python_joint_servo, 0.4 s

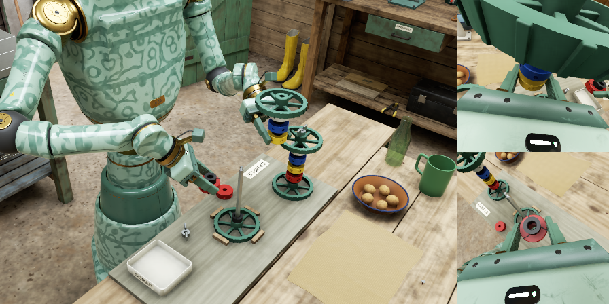R joints 51 52 -59 107 85 -57 8, 513 -165 231, 42 55 -72, 79 -61 0, 50. L joints 22 6 -28 111 23 -66 28, 557 44 284, 84 -38 -38, -42 -91 -1, 51. Torso joints 414. Base. Camera 1066 -804 939, -50 64 -59, 76 64 5
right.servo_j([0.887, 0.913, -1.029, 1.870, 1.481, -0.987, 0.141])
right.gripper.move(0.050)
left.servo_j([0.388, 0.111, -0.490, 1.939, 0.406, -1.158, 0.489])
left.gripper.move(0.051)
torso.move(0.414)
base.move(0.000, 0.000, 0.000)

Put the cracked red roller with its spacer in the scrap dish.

right.servo_j([0.738, 1.012, -1.001, 1.746, 1.662, -0.821, -0.276])
right.gripper.move(0.042)
left.servo_j([0.386, 0.110, -0.490, 1.944, 0.404, -1.159, 0.490])
left.gripper.move(0.041)
